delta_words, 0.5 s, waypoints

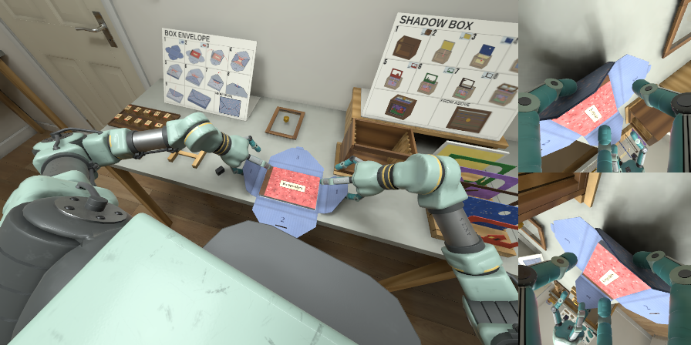R 232 508 344, -45 77 46, -37 32 -88, 74, tips 0 -44 146, 39 23 147, -39 22 147. L -7 510 420, 59 77 25, 1 -32 95, 74, tips 0 45 147, 39 -22 147, -39 -22 146. Base. Head 29 53. Camera 582, 0 80 59, 100 0 0

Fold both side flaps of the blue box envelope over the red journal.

R left 60 up 13 away 18 tipaway 0 close 1t500500500i498500500m500500500 L right 58 up 17 near 18 cw 2 close 1t500500500i499500500m500500500 B500500500
